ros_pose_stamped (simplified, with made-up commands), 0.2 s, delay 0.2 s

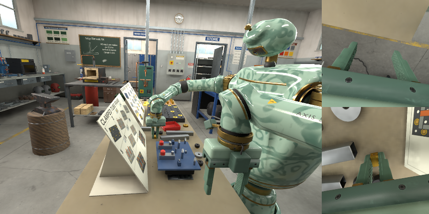R 501 -241 852, 0 0 -100, 99 13 0, 13. L 359 285 987, 0 1 -100, -100 1 0, 69. Base. Camera 547 562 1264, -9 -96 -27, -100 8 5
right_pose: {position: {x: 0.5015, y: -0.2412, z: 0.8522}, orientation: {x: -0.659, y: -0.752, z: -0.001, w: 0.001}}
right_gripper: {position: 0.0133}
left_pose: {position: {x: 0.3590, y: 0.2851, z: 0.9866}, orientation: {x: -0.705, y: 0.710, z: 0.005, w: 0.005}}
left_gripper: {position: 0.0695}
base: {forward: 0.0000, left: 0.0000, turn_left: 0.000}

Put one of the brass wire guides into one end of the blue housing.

right_pose: {position: {x: 0.4997, y: -0.2289, z: 0.8990}, orientation: {x: -0.663, y: -0.749, z: 0.000, w: 0.002}}
right_gripper: {position: 0.0000}
left_pose: {position: {x: 0.3592, y: 0.2852, z: 0.9866}, orientation: {x: -0.705, y: 0.710, z: 0.005, w: 0.005}}
